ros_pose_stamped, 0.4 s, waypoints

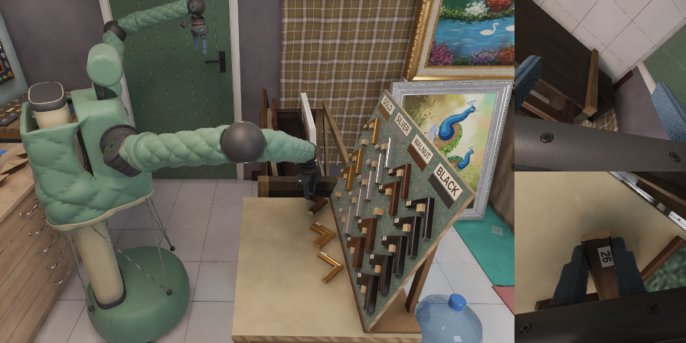R 740 -474 796, 11 -5 -99, 95 30 9, 25. L 609 378 1239, 0 0 -100, 0 100 0, 110. Base. Camera -26 -1444 1689, 40 75 -54, 88 -47 -1
right_pose: {position: {x: 0.7400, y: -0.4743, z: 0.7965}, orientation: {x: 0.591, y: 0.805, z: 0.011, w: 0.061}}
right_gripper: {position: 0.0249}
left_pose: {position: {x: 0.6093, y: 0.3781, z: 1.2393}, orientation: {x: 0.001, y: -1.000, z: 0.000, w: 0.002}}
left_gripper: {position: 0.1100}
base: {forward: 0.0000, left: 0.0000, turn_left: 0.000}

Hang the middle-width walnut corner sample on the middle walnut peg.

right_pose: {position: {x: 0.7193, y: -0.5566, z: 0.8538}, orientation: {x: 0.582, y: 0.784, z: 0.028, w: 0.213}}
right_gripper: {position: 0.0000}
left_pose: {position: {x: 0.6091, y: 0.3771, z: 1.2399}, orientation: {x: 0.000, y: -1.000, z: -0.001, w: 0.001}}
